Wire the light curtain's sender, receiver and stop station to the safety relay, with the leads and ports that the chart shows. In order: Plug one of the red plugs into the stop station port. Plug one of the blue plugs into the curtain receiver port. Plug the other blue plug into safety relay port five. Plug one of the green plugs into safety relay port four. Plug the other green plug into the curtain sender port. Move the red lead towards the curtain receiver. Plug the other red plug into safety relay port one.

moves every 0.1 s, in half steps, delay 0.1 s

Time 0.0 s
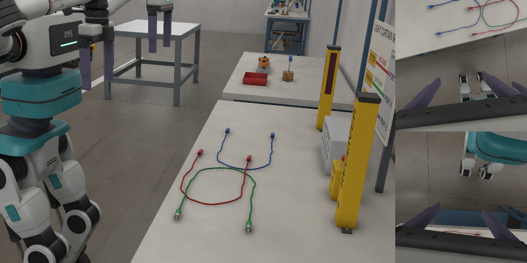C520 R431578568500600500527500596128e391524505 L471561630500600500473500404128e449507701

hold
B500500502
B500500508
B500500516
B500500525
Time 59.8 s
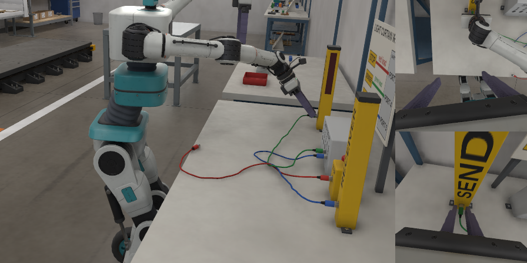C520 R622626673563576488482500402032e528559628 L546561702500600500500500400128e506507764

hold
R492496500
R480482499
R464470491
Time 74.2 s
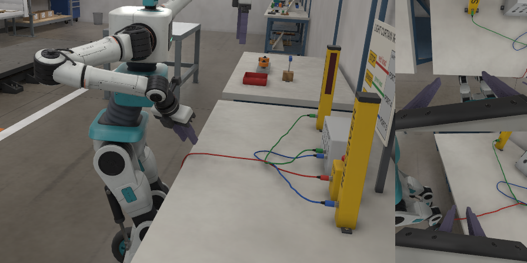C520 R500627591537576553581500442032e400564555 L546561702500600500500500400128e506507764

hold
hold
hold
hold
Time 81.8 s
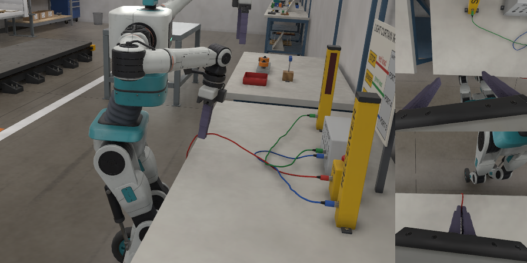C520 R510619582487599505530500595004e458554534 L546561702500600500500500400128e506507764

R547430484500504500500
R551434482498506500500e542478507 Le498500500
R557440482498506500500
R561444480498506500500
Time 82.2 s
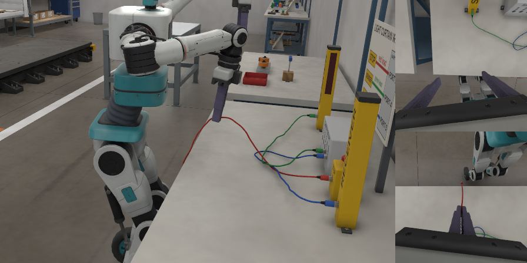C520 R521604578487599505534500594004e466550535 L546561702500600500500500400128e506507764

R565450480500508500500
R569454480500508498500
R571458478498508498500
R573464473498508500500
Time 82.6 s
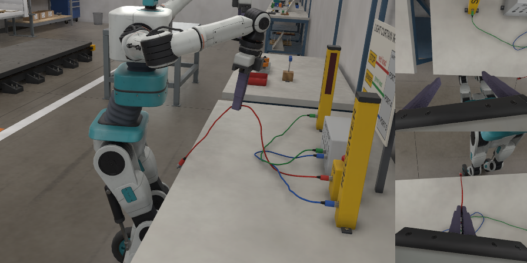C520 R536593574487599506539499592004e477545538 L546561702500600500500500400128e506507764

R575470469500510500500e549472526
R573476463498510498500
R564484450498512496500
R554496438498512498500
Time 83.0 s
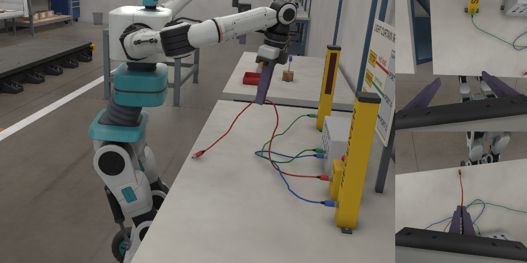C520 R552586566487599507546500589004e489540544 L546561702500600500500500400128e506507764

R535510427498512498500
R517522421498512498500
R499532420498510498500
R489540422498510500500
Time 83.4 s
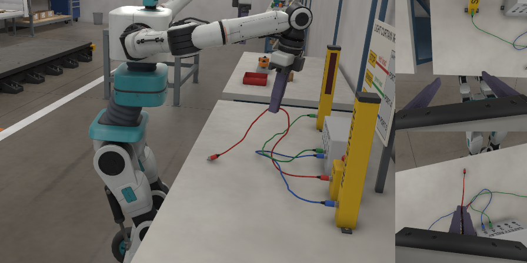C520 R558589550488599508554499584004e493540547 L546561702500600500500500400128e506507764

R481544427498510500500
R476548431498508500500
R472552435500508500500
R472556441500508500500
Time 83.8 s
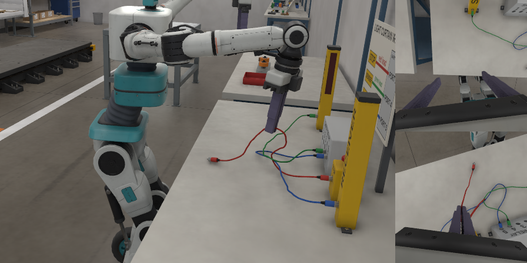C520 R553599534488599509559500581004e489544544 L546561702500600500500500400128e506507764

R470560447500506498500
R470564453498506498500
R471570461500506500500
R473574467500506500500
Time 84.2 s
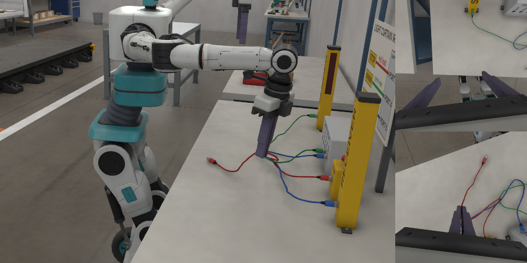C520 R547613523489599509563500577004e483549540 L546561702500600500500500400128e506507764

R475576471
R477576477
R483570485
R490558490e500508500 Le500500500
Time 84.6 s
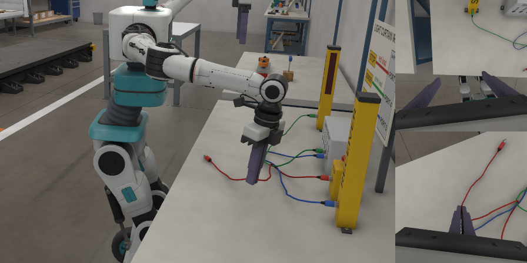C520 R541630517489599509565500576004e479554538 L546561702500600500500500400128e506507764

R494542492
R498526496
R498514498
hold
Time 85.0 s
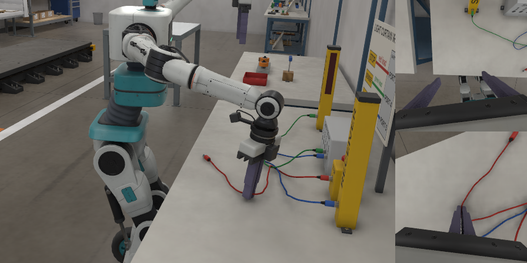C520 R540638516490599509565500576004e479555538 L546561702500600500500500400128e506507764

hold
hold
hold
hold
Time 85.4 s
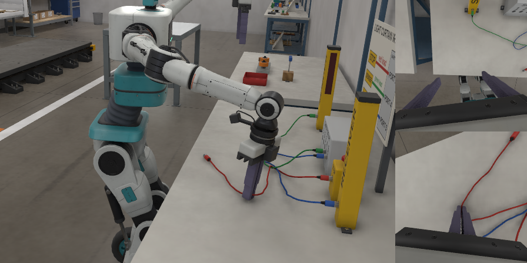C520 R540638516490599509565500576004e480556539 L546561702500600500500500400128e506507764

hold
hold
R500500500500502500528
hold
hold
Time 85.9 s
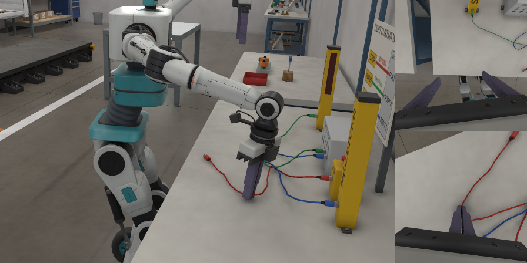C520 R540638516490599509565500576004e480556539 L546561702500600500500500400128e506507764

hold
hold
hold
hold
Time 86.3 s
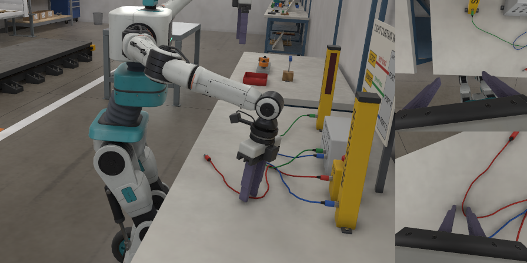C520 R540638516490599509566500576032e480556539 L546561702500600500500500400128e506507764

R494492502
R484480505
R471462515502500502500
R457448528502502504500
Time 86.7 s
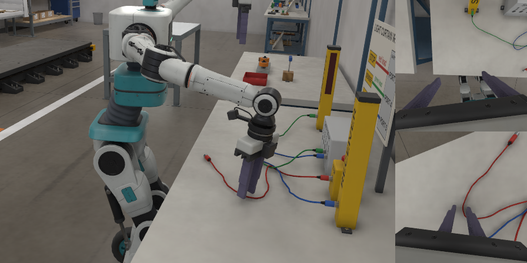C520 R538635517490599509566500576032e477555538 L547561702500600500500500400128e506507764

R452442552508510508500
R447442580517520517500
R452450604525528523500
R460464619531534527500
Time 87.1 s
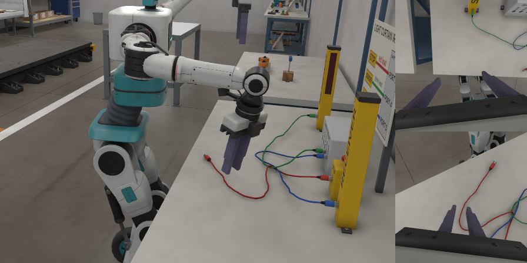C520 R527623531483597519573500568032e466553535 L546561702500600500500500400128e506507764

R466482627537536527500
R475500631539536525500
R482516615535532521500
R487532587529526515500
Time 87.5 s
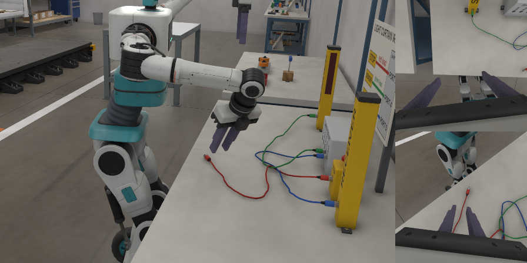C520 R520620558475584547588500547032e463554534 L546561702500600500500500400128e506507764

R492536558520516509500
R495532532510508504500
R498520514504504500500
R498508504
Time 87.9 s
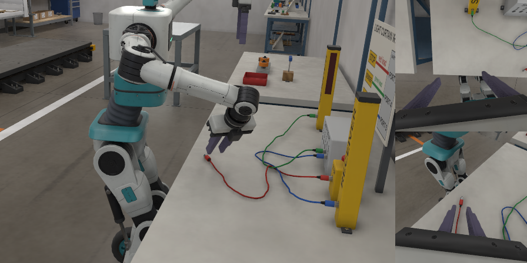C520 R519627569476577559593500538032e463555534 L546561702500600500500500400128e506507764

hold
hold
hold
R496504510
R491510522500502500500
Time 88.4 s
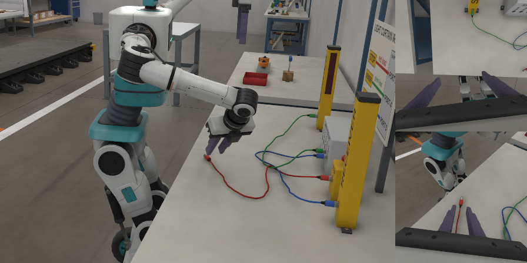C520 R519627569477577560593500537032e462556534 L546561702500600500500500400128e506507764

R487516532500504500500
R485522539500504500500
R485530537500504500500
R489534528
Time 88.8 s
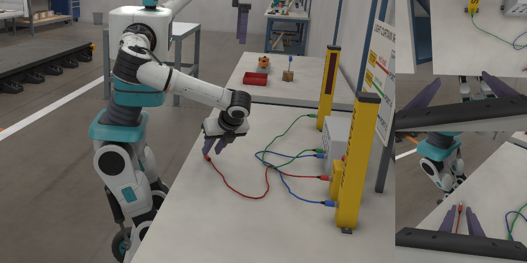C520 R516632577478577560594500535032e460556534 L546561702500600500500500400128e506507764

R493528516
R498520506
R500512502
R500504500
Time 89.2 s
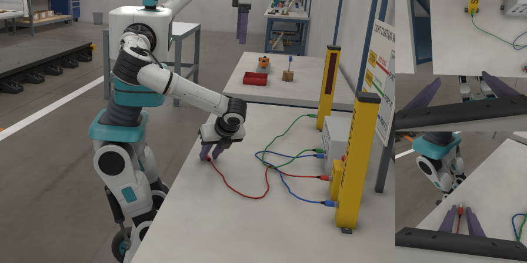C520 R515637580478577560594500534032e460556534 L546561702500600500500500400128e506507764

hold
R500500500500500500468
hold
hold
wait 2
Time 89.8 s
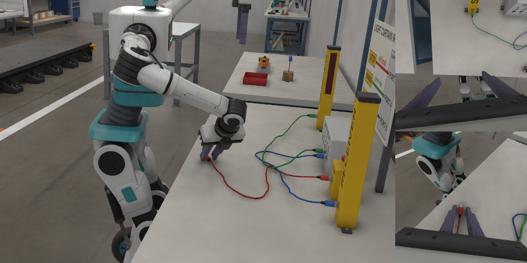C520 R515638580478577560594500534017e460556534 L546561702500600500500500400128e506507764

hold
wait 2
R502482500
R508462504500502500500
R524444513496512498500
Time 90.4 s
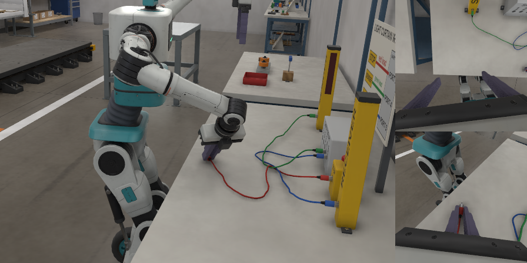C520 R515636580478577560594500534014e460556534 L547561702500600500500500400128e506507764

R545436524492524498500
R565442534488540498500
R581454541484550499500
R583468541484556499500
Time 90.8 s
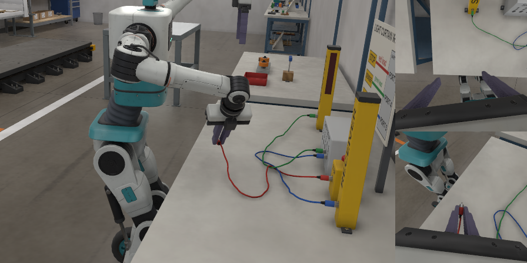C520 R524623585490581558599500516014e458555534 L546561702500600500500500400128e506507764

R581478539484558499500
R579486537486558500500e534490505 Le500500500
R577488535490558502500
R577490533492558502500
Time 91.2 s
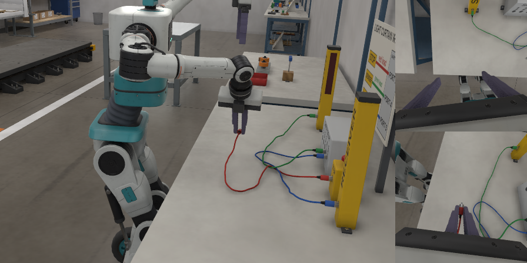C520 R542618593512588547597500474014e464554535 L546561702500600500500500400128e506507764

R573496533496560502500
R571498534498560500500
R571500534500560498500
R573502531504560496500
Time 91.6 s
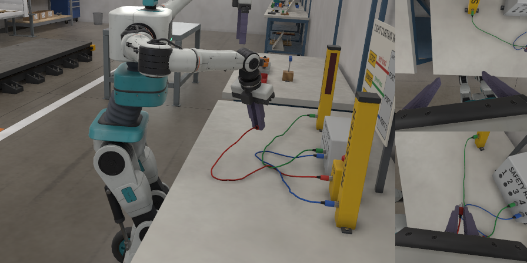C520 R559617601529590534576500435014e476551537 L546561702500600500500500400128e506507764

R573502529506558494500
R573506527506558490500
R575508525504558486500e567492540
R577512525503558484500e572500546
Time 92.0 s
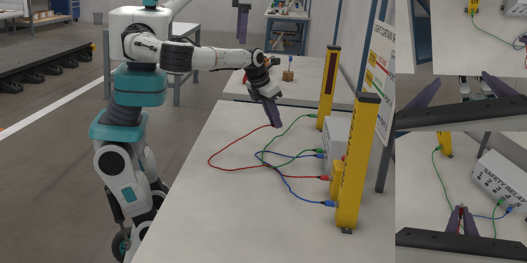C520 R575617608545587520540500409014e490550543 L546561702500600500500500400128e506507764

R579514521503558484500e574510553
R581522515501554482500e574516561
R578530509499548482500e570524568
R566532504500534488500
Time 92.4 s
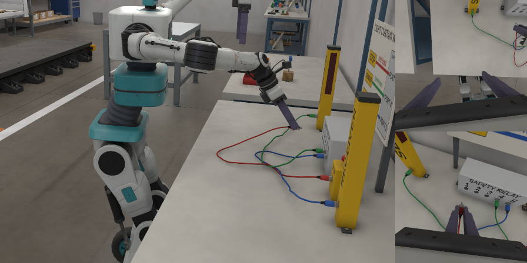C520 R593620613560580499499500400014e507552555 L546561702500600500500500400128e506507764

R550530496500518494500
R534520493
R520514493
R510508496
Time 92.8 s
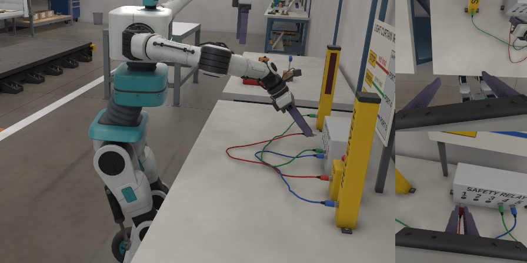C520 R604626613563577489483500401014e515556565 L546561702500600500500500400128e506507764

hold
hold
R498500500
hold
hold
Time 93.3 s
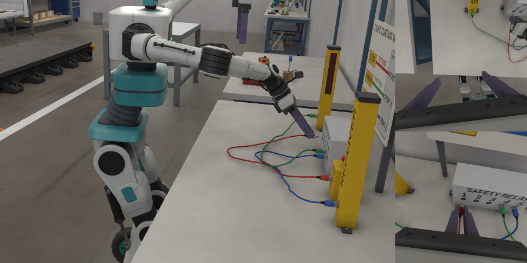C520 R606627613563577489483500401014e515557565 L546561702500600500500500400128e506507764

hold
R502500496
R506498494
R508498496
R510498498
R512500498
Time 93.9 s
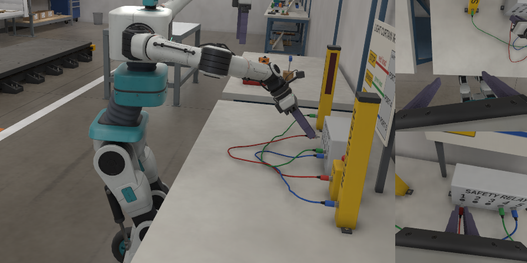C520 R607627612563577489483500401014e515557565 L546561702500600500500500400128e506507764

R512500498
R512500498
R514500498
R518498495
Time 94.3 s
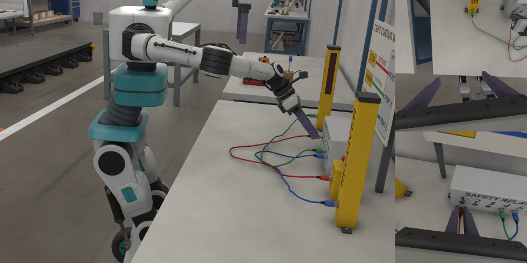C520 R609627611563577489483500401014e516557566 L546561702500600500500500400128e506507764

R522498495
R524498495
R526498495
hold
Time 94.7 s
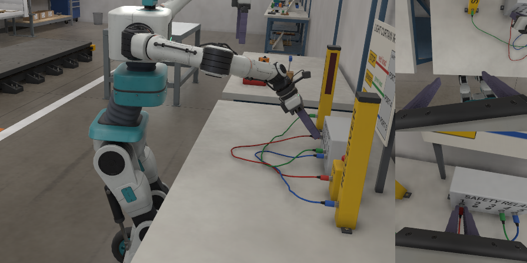C520 R611627611562578489483500401014e517557568 L546561702500600500500500400128e506507764

hold
hold
R510498498
R504498498
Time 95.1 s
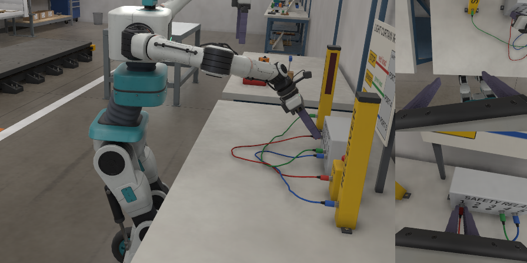C520 R611627611562578489483500402014e517557568 L546561702500600500500500400128e506507764

R502498498
R500496500
hold
R498496500
hold
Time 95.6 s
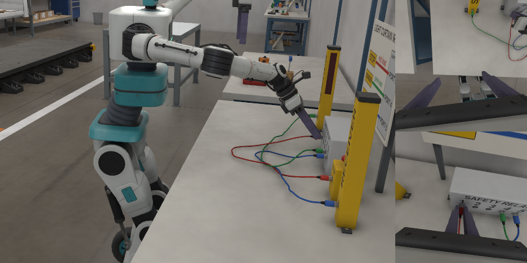C520 R611627611563577489483500401014e517557567 L547561702500600500500500400128e506507764

hold
R500498500
hold
hold
hold
R500500500
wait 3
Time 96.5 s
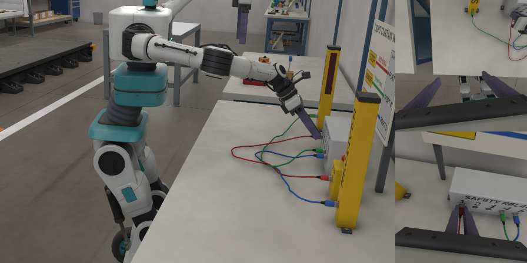C520 R611627611563577489483500401014e516557567 L546561702500600500500500400128e506507764

R500500500500500500518
hold
hold
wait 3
R498498500500500500518
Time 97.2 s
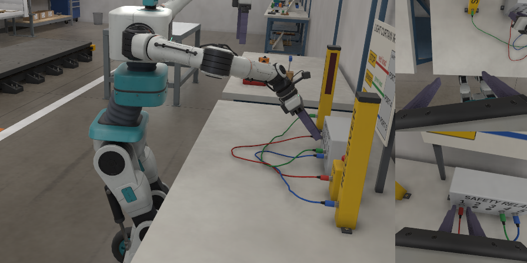C520 R611627611563577489483500401032e516557567 L546561702500600500500500400128e506507764

R488484502
R476468505
R462454505
R450440508
